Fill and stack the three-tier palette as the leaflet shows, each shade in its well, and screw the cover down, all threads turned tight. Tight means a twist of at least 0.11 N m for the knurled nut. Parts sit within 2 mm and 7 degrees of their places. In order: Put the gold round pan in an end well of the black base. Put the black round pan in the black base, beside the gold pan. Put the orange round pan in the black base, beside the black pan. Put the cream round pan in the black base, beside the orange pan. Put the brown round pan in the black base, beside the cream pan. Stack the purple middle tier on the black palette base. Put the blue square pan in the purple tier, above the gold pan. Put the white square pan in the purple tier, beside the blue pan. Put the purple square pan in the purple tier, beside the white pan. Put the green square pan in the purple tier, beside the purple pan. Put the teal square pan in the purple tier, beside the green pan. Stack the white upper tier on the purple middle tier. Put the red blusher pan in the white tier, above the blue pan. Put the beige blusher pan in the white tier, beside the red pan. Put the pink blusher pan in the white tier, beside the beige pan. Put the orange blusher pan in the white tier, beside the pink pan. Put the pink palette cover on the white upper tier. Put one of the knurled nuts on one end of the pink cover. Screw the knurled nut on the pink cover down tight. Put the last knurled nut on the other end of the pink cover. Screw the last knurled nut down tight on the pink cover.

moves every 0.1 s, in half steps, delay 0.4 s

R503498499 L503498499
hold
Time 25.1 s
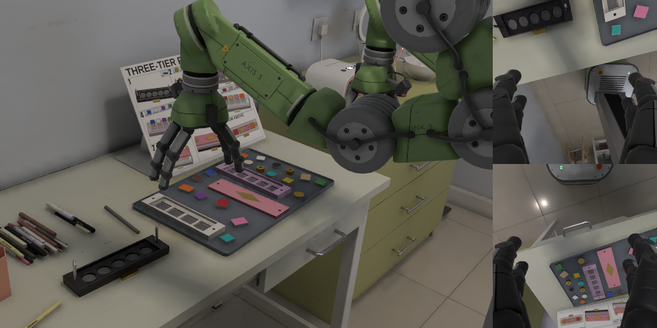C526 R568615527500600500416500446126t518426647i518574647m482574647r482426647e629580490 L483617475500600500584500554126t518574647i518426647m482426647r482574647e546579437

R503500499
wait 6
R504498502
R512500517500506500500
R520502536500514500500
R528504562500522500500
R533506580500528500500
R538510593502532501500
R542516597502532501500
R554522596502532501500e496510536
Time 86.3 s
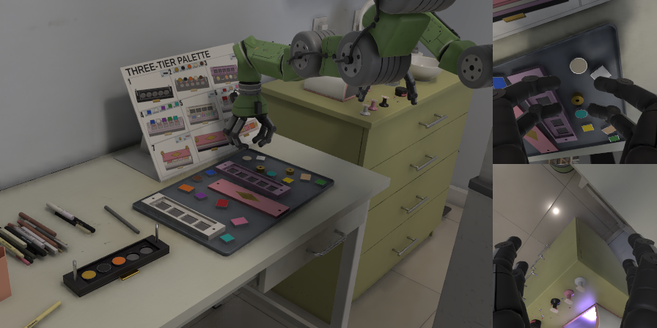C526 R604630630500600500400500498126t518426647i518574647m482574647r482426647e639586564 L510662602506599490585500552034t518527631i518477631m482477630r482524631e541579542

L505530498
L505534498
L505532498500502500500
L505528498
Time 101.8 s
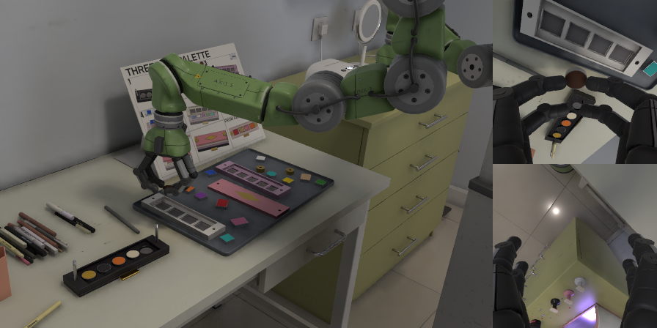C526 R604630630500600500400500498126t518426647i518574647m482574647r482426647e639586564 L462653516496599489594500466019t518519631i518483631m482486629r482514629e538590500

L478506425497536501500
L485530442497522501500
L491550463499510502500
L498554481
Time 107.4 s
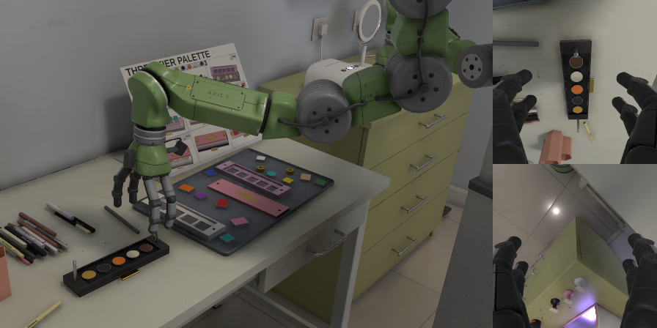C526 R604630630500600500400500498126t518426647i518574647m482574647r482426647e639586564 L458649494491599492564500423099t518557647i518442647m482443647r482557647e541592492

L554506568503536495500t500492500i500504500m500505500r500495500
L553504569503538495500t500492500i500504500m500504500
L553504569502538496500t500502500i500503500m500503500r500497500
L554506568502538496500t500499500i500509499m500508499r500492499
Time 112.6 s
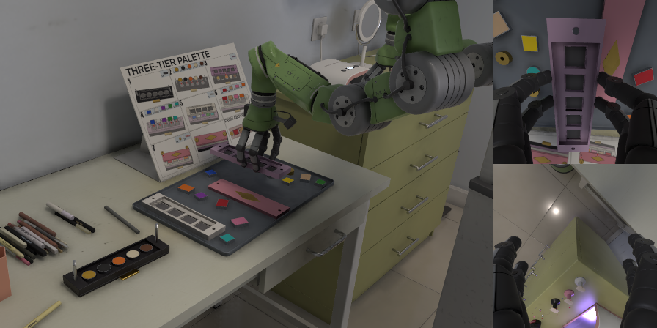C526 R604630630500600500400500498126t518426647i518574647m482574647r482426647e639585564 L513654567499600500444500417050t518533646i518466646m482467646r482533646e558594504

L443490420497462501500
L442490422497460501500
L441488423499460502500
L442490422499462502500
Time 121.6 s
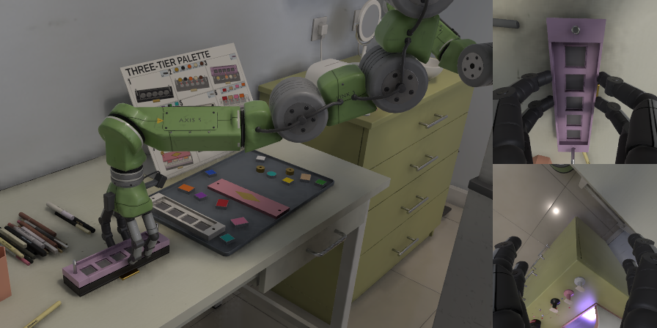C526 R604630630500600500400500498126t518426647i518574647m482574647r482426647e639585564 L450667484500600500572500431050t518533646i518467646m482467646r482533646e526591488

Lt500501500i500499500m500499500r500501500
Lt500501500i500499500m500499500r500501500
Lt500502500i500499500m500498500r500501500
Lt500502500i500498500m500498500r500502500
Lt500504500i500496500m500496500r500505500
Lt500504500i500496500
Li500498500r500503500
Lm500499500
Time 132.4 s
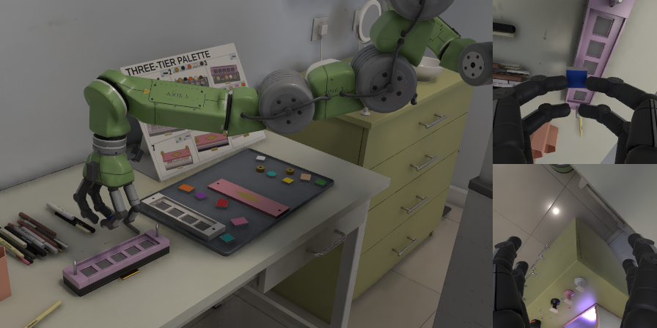C526 R604630630500600500400500498126t518426647i518574647m482574647r482426647e639585563 L438652480494599490583499444018t518518630i518484631m482488629r482512629e521588489

L497536492
L504522502
L504506502
hold
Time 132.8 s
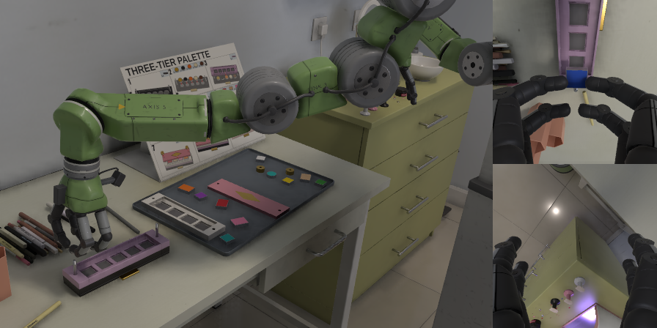C526 R604630629500600500400500498126t518426647i518574647m482574647r482426647e639585563 L430657464493599491573499431018t518518630i518484631m482488629r482512629e512584481

hold
hold
hold
hold
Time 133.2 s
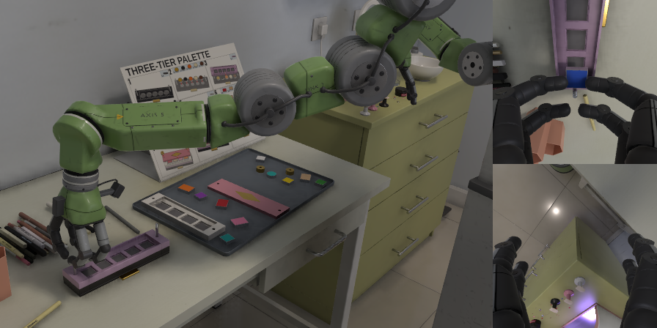C526 R604630630500600500400500498126t518426647i518574647m482574647r482426647e639585563 L430661464492599491572500431018t518518630i518484631m482488629r482512629e511585481

L504498502
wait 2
L502496501
hold
L502504501e496486500
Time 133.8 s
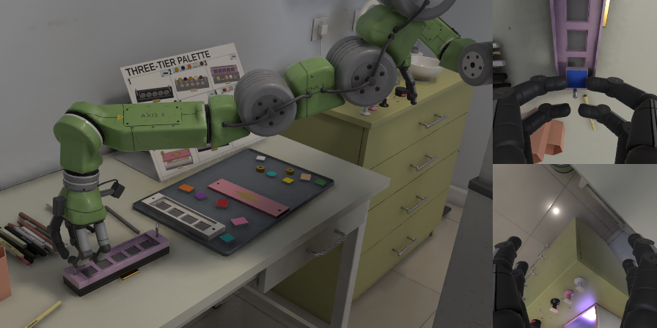C526 R604630630500600500400500498126t518426647i518574647m482574647r482426647e639585563 L430661464492599491572500431018t518518630i518484631m482488629r482512629e511585481

L502516501e494488499
L502524501
L503528499
L500520500
L503516499
L503508499
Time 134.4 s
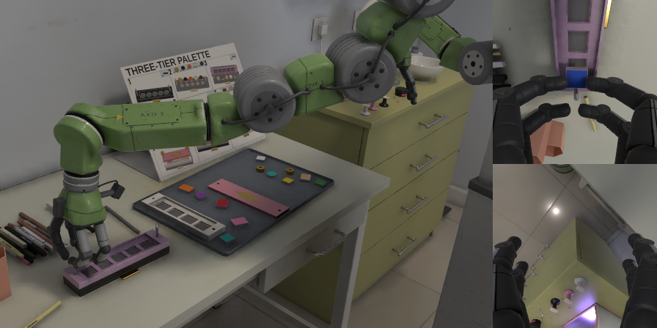C526 R604630630500600500400500498126t518426647i518574647m482574647r482426647e639584563 L430662465492599491572500431018t518518630i518484631m482488629r482512629e510584481

hold
hold
Lt500498499i500503499
L502498501t500499500i500501500
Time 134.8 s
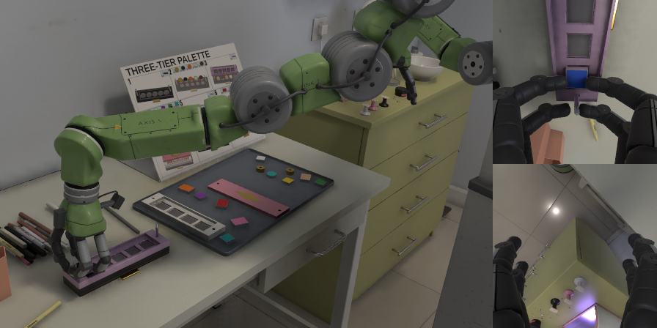C526 R604630630500600500400500498126t518426647i518574647m482574647r482426647e639584563 L430668465492599491572500431018t518518630i518484631m482488629r482512629e509584481

Lt500501500i500499500m500499500r500501500
Lt500502500i500498500m500498500r500502500
Lt500503500i500497500m500497500r500503500
Lt500503500i500497500m500496500r500504500
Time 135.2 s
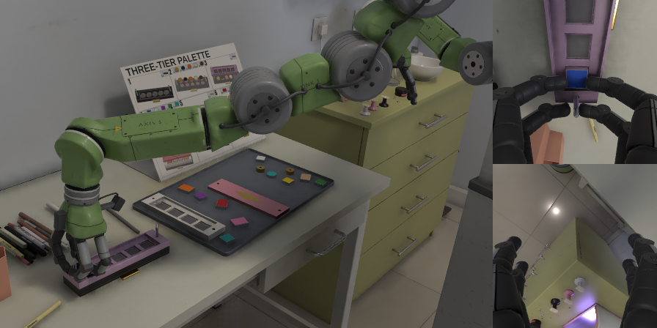C526 R604630630500600500400500498126t518426647i518574647m482574647r482426647e639584563 L430668465492599491572500431018t518518631i518484631m482488629r482512629e509584481

Lt500501500m500495501r500505501
Lt500499500
L503494499i500499500r500503501
L503478499
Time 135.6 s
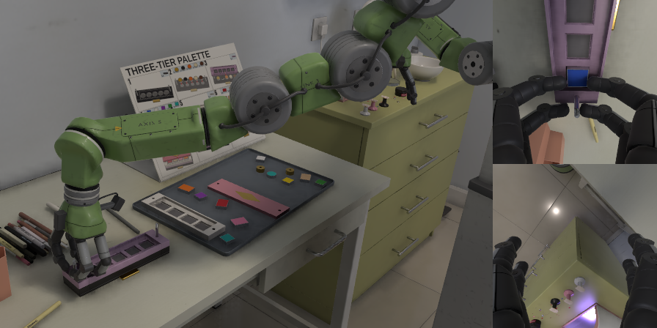C526 R604630630500600500400500498126t518426647i518574647m482574647r482426647e639584563 L430668465492599491572500431022t518521631i518482631m482486629r482514629e509584481

L504456502
L506432505500498500500
L513420515500496500500m500499500
L531438546500492500500
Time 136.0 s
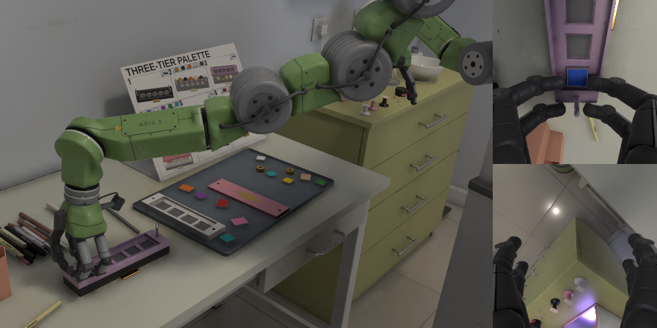C526 R604630630500600500400500498126t518426647i518574647m482574647r482426647e639584563 L430666465492599491572500431024t518520631i518481631m482481630r482519630e509584481

L550468577500490500500
L562490593501490498500e558526541
L562500598501490498500e555524537
L562504598501490498500e552520536
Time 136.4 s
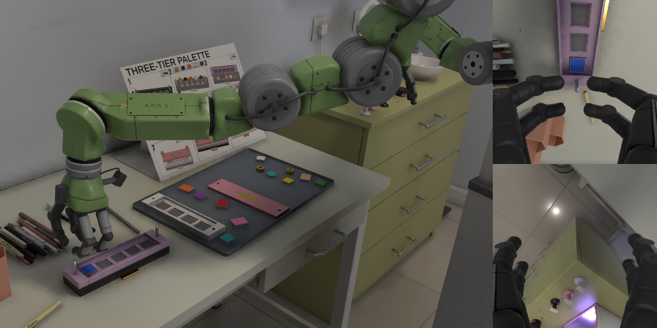C526 R604630630500600500400500498126t518426647i518574647m482574647r482426647e639584563 L431654467491599491574500432024t518520631i518480631m482481630r482519630e513583482

L563506596501488498500
L563506596501488498500
L563504596501490498500
L562504598501490498500
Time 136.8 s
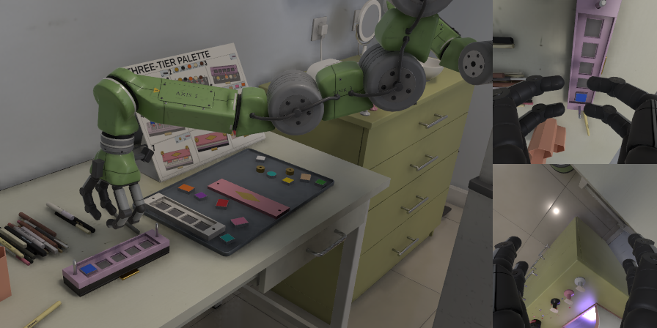C526 R604630630500600500400500498126t518426647i518574647m482574647r482426647e639584563 L443652486491599490578501438024t518520631i518480631m482480630r482519630e525588489

L562504598501490498500
L562504598503490499500
L563506596503488499500
L563506596501488498500
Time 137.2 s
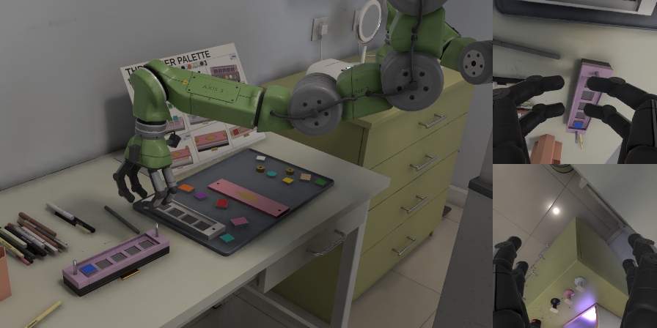C526 R604630630500600500400500498126t518426647i518574647m482574647r482426647e639584563 L458653508493599489583500445024t518520631i518480631m482480630r482519630e537590497

L563504596501490498500
L562504598501490498500
L563506596501490498500
L561504595502490501500
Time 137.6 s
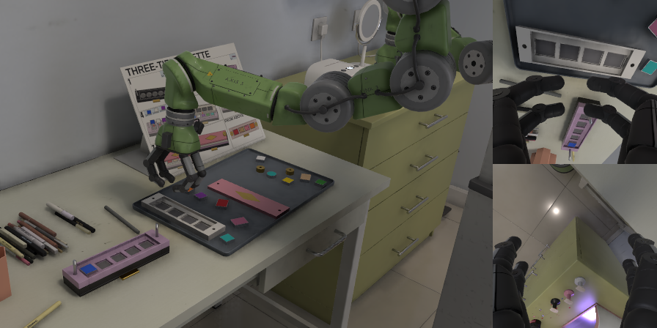C526 R604630630500600500400500498126t518426647i518574647m482574647r482426647e639584563 L470654529494599489588500452024t518520631i518480631m482480630r482519630e544590501

L561502595502490501500
L560502597503488499500
L561504595501488498500e498494546
L561504595501490498500
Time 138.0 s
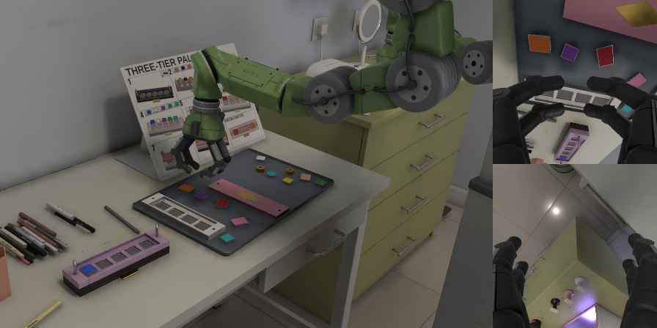C526 R604630630500600500400500498126t518426647i518574647m482574647r482426647e639584563 L481655546494599488590500457024t518520631i518480631m482480630r482519630e546589506

L559504594503490499500
L559502594503490499500
L562502593503490499500
L561502595503490499500
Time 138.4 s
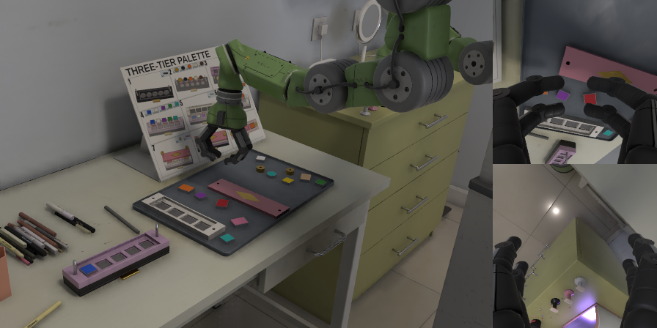C526 R604630630500600500400500498126t518426647i518574647m482574647r482426647e639584563 L496656569495599487594500466024t518520631i518480631m482480630r482519630e547587517

L558506592503490499500
L551514579502492501500
L541526564502494501500
L524534538
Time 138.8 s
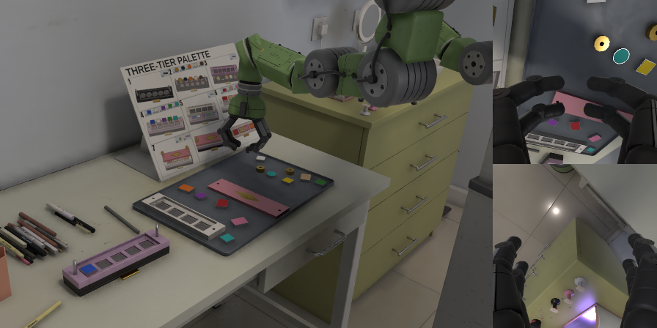C526 R604630630500600500400500498126t518426647i518574647m482574647r482426647e639584563 L507657587496599488596500472024t518520631i518480631m482480630r482519630e547584526

L509534513
L502522501
hold
hold
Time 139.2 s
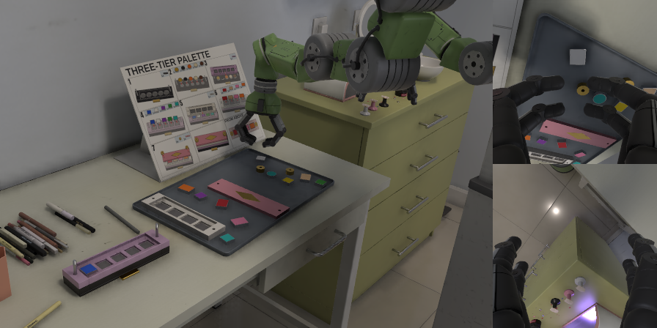C526 R604630630500600500400500498126t518426647i518574647m482574647r482426647e639584563 L517662603497599487597500477024t518520631i518480631m482480630r482519630e547580542

hold
hold
hold
L500500496
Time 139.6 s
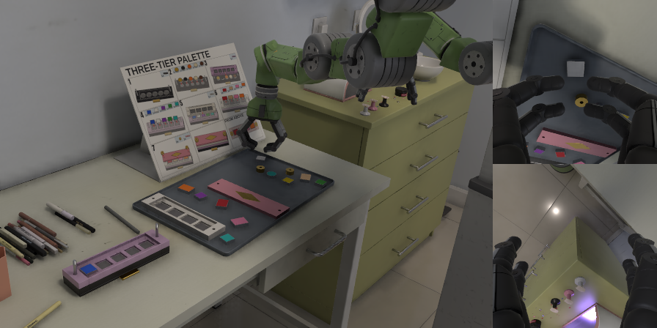C526 R604630630500600500400500498126t518426647i518574647m482574647r482426647e639584563 L517665604497599488597500477024t518520631i518480631m482480630r482519630e547580543

L498500495
hold
hold
hold
L502510496t500502500i500498500m500498501r500503501
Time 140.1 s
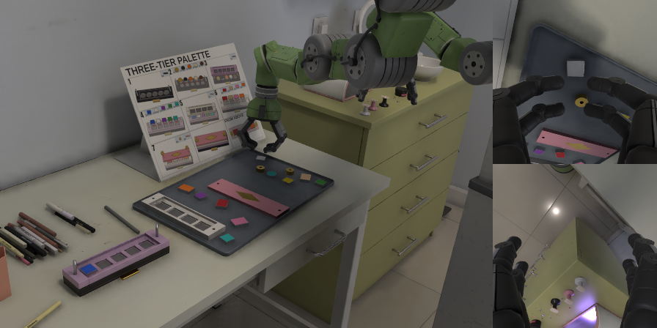C526 R604630630500600500400500498126t518426647i518574647m482574647r482426647e639584563 L517665603497599488597500477024t518520631i518480631m482480630r482519630e547581542

L500524496
L500530496499500497500i500498500r500502500
L502528496m500499500
L501522498
L501516498
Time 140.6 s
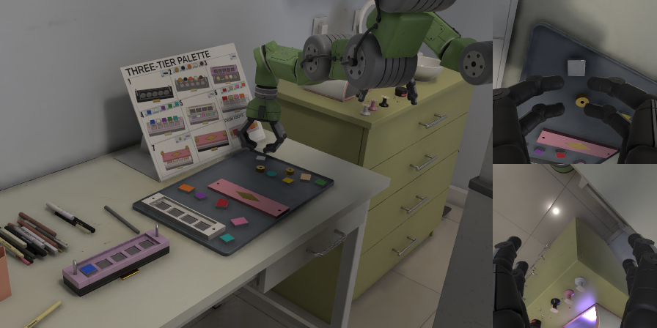C526 R604630630500600500400500498126t518426647i518574647m482574647r482426647e639584563 L517667603497599488597500477025t518521631i518480631m482480631r482520631e547581542

L501506498
L502502496
hold
hold
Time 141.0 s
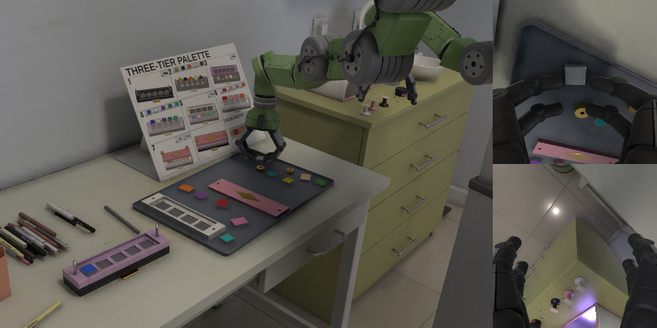C526 R604630630500600500400500498126t518426647i518574647m482574647r482426647e639584563 L517672603498599487597499477028t518522631i518478631m482479631r482521631e546582544

Lt500494500i500505500m500505500r500495500
hold
Li500505500m500505500r500495500
Lt500497500i500505500m500504500r500496500
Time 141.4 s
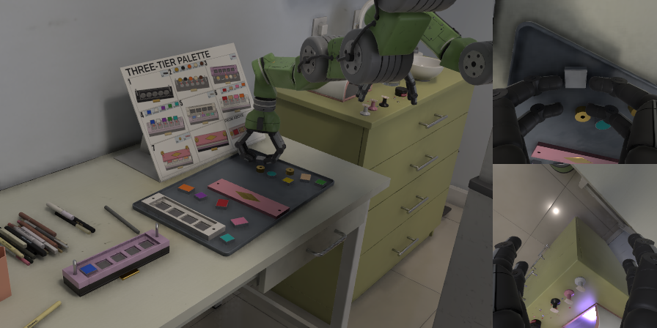C526 R604630630500600500400500498126t518426647i518574647m482574647r482426647e639584563 L517673603498599488597499477028t518522631i518478631m482478631r482521631e546582544

Lt500501499i500503499m500502499r500498499
Lt500500499i500503498m500502499r500498499
L499488497t500498499i500505498m500503499r500497499
L501468498t500497499i500503499m500503499
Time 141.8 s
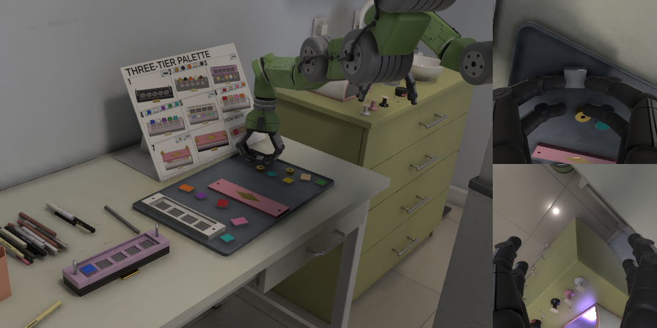C526 R604630630500600500400500498126t518426647i518574647m482574647r482426647e639584563 L517673603498599488597499477018t518517631i518483631m482484631r482516631e546582544

L497444492
L492426483500502500500i500504499e507492472
L477430460500506500500
L458454429500510500500
L445480405498510499500
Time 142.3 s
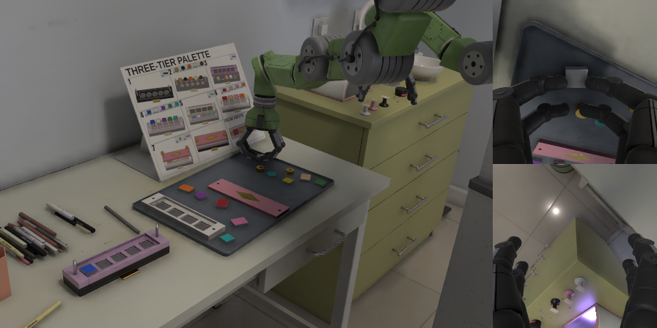C526 R604630630500600500400500498126t518426647i518574647m482574647r482426647e639584563 L517670603498599488597499477018t518518631i518484631m482487630r482513630e546582543

L439490396498510499500
L439494396497512501500
L439496396497512501500
L440496398497512501500
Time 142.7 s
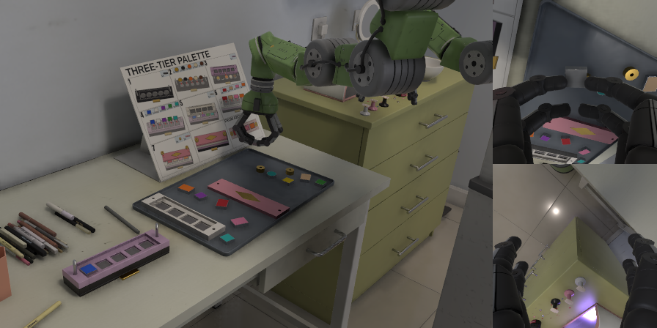C526 R604630630500600500400500498126t518426647i518574647m482574647r482426647e639584563 L511657593497599489596500472018t518517631i518484631m482488629r482512629e547583529

L441494399498512499500
L441494399498512499500
L440496398499510502500
L440496398499510502500e498516462
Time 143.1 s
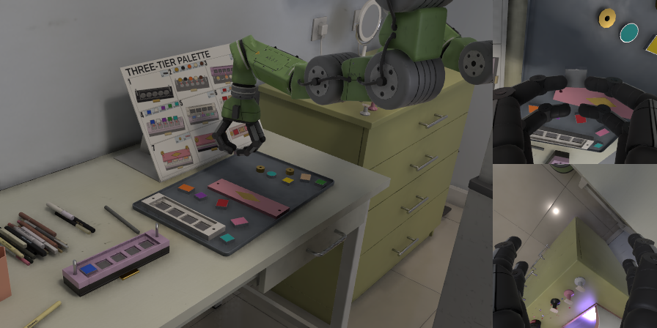C526 R604630630500600500400500498126t518426647i518574647m482574647r482426647e639584563 L498656572496599489593500464018t518517631i518484631m482488629r482512629e547586516

L442494398497512501500
L441494399497512501500
L441494399499512502500
L441494399499510502500
